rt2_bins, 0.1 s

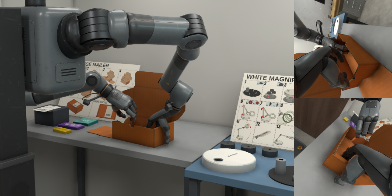R 532 -104 20, 2 -3 -100, -1 100 -3, 64, tips 17 7 124, 27 86 125, 6 89 125, -13 40 67. L 534 48 79, 60 -1 -80, 0 100 -2, 19, tips 17 -21 107, 26 -70 108, 6 -44 74, -13 -41 65. Base. Camera -764 -1061 494, 77 61 -19, 62 -79 1

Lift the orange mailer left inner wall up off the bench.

0 128 128 128 128 128 128 75 128 128 128 128 128 128 128 128 128 128 128 128 127 141 130 124 145 132 208 128 128 128 128 128 128 128 128 128 128 128 128 128 128 128
